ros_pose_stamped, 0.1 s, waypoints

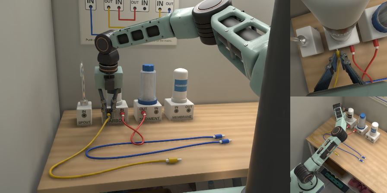R 691 227 61, 26 0 -97, 2 -100 0, 14. Camera -205 260 382, 94 -18 -27, -18 -98 2
pose: {position: {x: 0.6909, y: 0.2271, z: 0.0612}, orientation: {x: 0.991, y: 0.011, z: 0.132, w: 0.000}}
gripper: {position: 0.0136}

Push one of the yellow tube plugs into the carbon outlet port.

pose: {position: {x: 0.7081, y: 0.2267, z: 0.0631}, orientation: {x: 0.990, y: 0.005, z: 0.141, w: 0.005}}
gripper: {position: 0.0000}
